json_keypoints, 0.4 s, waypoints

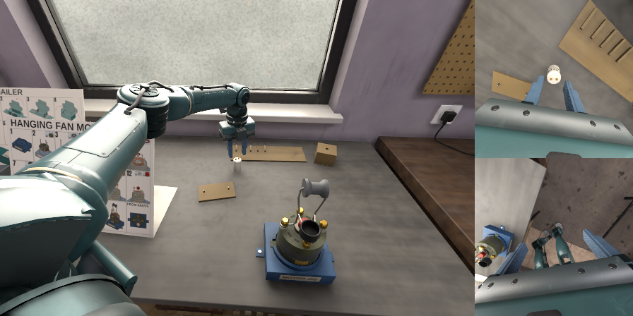R 351 -261 284, 1 0 -100, -37 -93 0, 110. L 605 383 84, 0 0 -100, 81 -59 0, 39. Base. Camera 101 48 526, 66 44 -61, 55 -83 0
{"right": {"points": [350.2, -261.3, 404.0, 375.2, -201.0, 284.2, 326.6, -321.6, 283.9]}, "left": {"points": [604.7, 383.2, 203.8, 628.6, 365.5, 83.9, 581.0, 400.4, 83.8]}, "base": [0.0, 0.0, 0.000]}

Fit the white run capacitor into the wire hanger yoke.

{"left": {"points": [605.2, 382.4, 167.9, 629.2, 364.8, 48.0, 581.5, 399.7, 47.9]}, "base": [0.0, -0.1, 0.000]}
